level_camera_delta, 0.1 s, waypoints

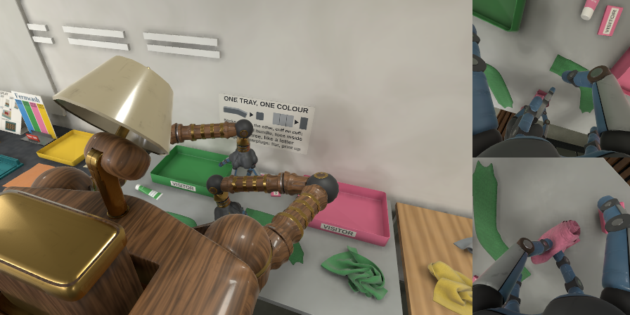R -4 1024 800, 29 95 -12, -88 31 36, 4, tips 0 -10 179, 115 0 177, 0 14 180, -115 0 177. L 28 879 1006, 0 100 0, 65 0 76, 62, tips 0 41 179, 146 0 158, 0 -41 179, -145 0 158. Base. Camera 1908, 0 60 80, 100 1 0

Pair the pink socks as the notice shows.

R481508506495494487496t500516491i500500500m501477486r500500500 L500500500500500500501t500500500i501500499m500500500r499500499 B500500500
